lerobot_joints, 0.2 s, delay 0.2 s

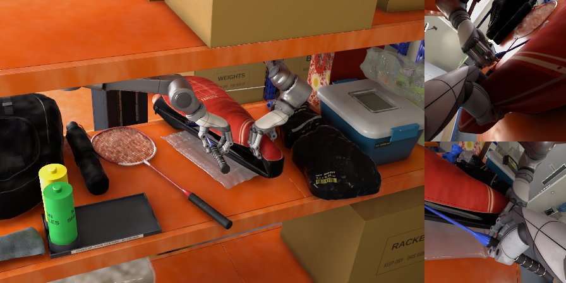R joints 77 71 -77 110 89 -42 0, 672 -220 110, 7 -2 -100, 56 83 3, 19, tips 15 30 133, 29 65 135, 7 65 134, -11 65 131. L joints 86 14 -60 42 114 -69 -74, 760 -99 87, 13 -15 -98, 30 95 -11, 23, tips 14 -22 134, 24 -64 135, 7 -59 139, -12 -67 132. Torso joints 690. Base. Camera 1604 -1269 1064, -56 62 -55, 72 69 5
{"right_j1.pos": 77.2, "right_j2.pos": 70.9, "right_j3.pos": -77.4, "right_j4.pos": 110.3, "right_j5.pos": 89.4, "right_j6.pos": -41.8, "right_j7.pos": -0.5, "right_grip.pos": 18, "right_thumb_x.pos": 15.3, "right_thumb_y.pos": 30.1, "right_thumb_z.pos": 133.4, "right_index_x.pos": 28.9, "right_index_y.pos": 64.8, "right_index_z.pos": 134.6, "right_middle_x.pos": 7.1, "right_middle_y.pos": 65.5, "right_middle_z.pos": 134.0, "right_ring_x.pos": -10.8, "right_ring_y.pos": 65.3, "right_ring_z.pos": 131.2, "left_j1.pos": 85.7, "left_j2.pos": 14.4, "left_j3.pos": -60.4, "left_j4.pos": 41.8, "left_j5.pos": 114.2, "left_j6.pos": -69.4, "left_j7.pos": -73.8, "left_grip.pos": 22, "left_thumb_x.pos": 13.9, "left_thumb_y.pos": -22.5, "left_thumb_z.pos": 134.4, "left_index_x.pos": 24.3, "left_index_y.pos": -63.6, "left_index_z.pos": 134.6, "left_middle_x.pos": 7.2, "left_middle_y.pos": -59.4, "left_middle_z.pos": 139.0, "left_ring_x.pos": -11.6, "left_ring_y.pos": -67.4, "left_ring_z.pos": 131.8, "t1.pos": 690.0, "forward.pos": 0.0, "left.pos": 0.0, "turn_left.pos": 0.0}

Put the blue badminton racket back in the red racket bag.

{"right_j1.pos": 76.0, "right_j2.pos": 68.5, "right_j3.pos": -76.6, "right_j4.pos": 111.1, "right_j5.pos": 91.1, "right_j6.pos": -40.6, "right_j7.pos": -4.3, "right_grip.pos": 4, "right_thumb_x.pos": 10.3, "right_thumb_y.pos": 73.2, "right_thumb_z.pos": 113.4, "right_index_x.pos": 22.2, "right_index_y.pos": 45.4, "right_index_z.pos": 125.8, "right_middle_x.pos": 6.1, "right_middle_y.pos": 54.5, "right_middle_z.pos": 129.0, "right_ring_x.pos": -11.6, "right_ring_y.pos": 58.2, "right_ring_z.pos": 128.6, "left_j1.pos": 85.7, "left_j2.pos": 14.4, "left_j3.pos": -60.4, "left_j4.pos": 41.8, "left_j5.pos": 114.1, "left_j6.pos": -69.3, "left_j7.pos": -73.8, "left_grip.pos": 0, "left_thumb_x.pos": 16.3, "left_thumb_y.pos": -42.7, "left_thumb_z.pos": 130.8, "left_index_x.pos": 24.3, "left_index_y.pos": -57.5, "left_index_z.pos": 133.3, "left_middle_x.pos": 5.8, "left_middle_y.pos": -46.1, "left_middle_z.pos": 133.2, "left_ring_x.pos": -11.6, "left_ring_y.pos": -65.0, "left_ring_z.pos": 131.1, "t1.pos": 690.1, "forward.pos": -0.1, "left.pos": -0.1, "turn_left.pos": 0.0}
